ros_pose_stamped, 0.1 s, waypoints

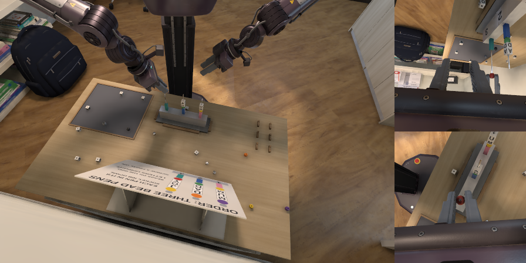R 329 -84 253, -9 49 -86, 98 18 0, 14. L 253 77 269, -12 -70 -71, 99 -17 0, 32. Base. Camera 835 -51 786, -49 11 -86, 12 99 5
right_pose: {position: {x: 0.3295, y: -0.0844, z: 0.2534}, orientation: {x: -0.618, y: -0.742, z: -0.166, w: 0.200}}
right_gripper: {position: 0.0135}
left_pose: {position: {x: 0.2527, y: 0.0775, z: 0.2686}, orientation: {x: 0.706, y: 0.595, z: -0.293, w: 0.247}}
left_gripper: {position: 0.0319}
base: {forward: 0.0000, left: 0.0000, turn_left: 0.000}

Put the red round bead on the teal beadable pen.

right_pose: {position: {x: 0.3301, y: -0.0849, z: 0.2214}, orientation: {x: -0.620, y: -0.739, z: -0.169, w: 0.201}}
right_gripper: {position: 0.0004}
left_pose: {position: {x: 0.2527, y: 0.0783, z: 0.2685}, orientation: {x: 0.703, y: 0.598, z: -0.296, w: 0.248}}
base: {forward: 0.0001, left: -0.0004, turn_left: 0.000}
